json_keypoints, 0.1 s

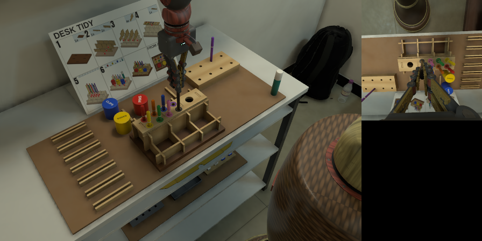R 558 -85 991, 0 -1 -100, 36 93 -1, 7. Base. Camera 182 521 1604, 35 -58 -74, -86 -51 -1
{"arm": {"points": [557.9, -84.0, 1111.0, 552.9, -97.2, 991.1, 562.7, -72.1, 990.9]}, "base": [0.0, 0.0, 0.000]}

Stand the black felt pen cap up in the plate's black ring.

{"arm": {"points": [556.4, -84.2, 1106.3, 552.9, -94.2, 986.3, 560.2, -75.4, 986.3]}, "base": [0.0, 0.1, 0.000]}
